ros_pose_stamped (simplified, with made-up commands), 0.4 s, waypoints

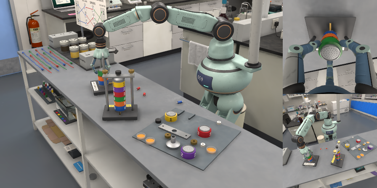R 625 -285 117, 0 -1 -100, 66 76 0, 55, tips 0 -35 146, 32 18 146, -31 18 146. Base. Camera 1167 1334 783, -40 -81 -44, -89 45 -2
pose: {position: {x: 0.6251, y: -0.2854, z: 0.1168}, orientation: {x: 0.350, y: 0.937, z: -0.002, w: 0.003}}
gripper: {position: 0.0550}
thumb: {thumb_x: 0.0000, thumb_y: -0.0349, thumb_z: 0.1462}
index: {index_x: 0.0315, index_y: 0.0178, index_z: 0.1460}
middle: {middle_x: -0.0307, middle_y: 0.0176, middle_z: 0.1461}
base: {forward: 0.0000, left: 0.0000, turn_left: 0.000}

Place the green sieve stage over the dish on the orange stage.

pose: {position: {x: 0.6253, y: -0.2856, z: 0.1104}, orientation: {x: 0.350, y: 0.937, z: -0.002, w: 0.004}}
gripper: {position: 0.0401}
thumb: {thumb_x: 0.0000, thumb_y: -0.0235, thumb_z: 0.1428}
index: {index_x: 0.0187, index_y: 0.0094, index_z: 0.1417}
middle: {middle_x: -0.0171, middle_y: 0.0097, middle_z: 0.1417}
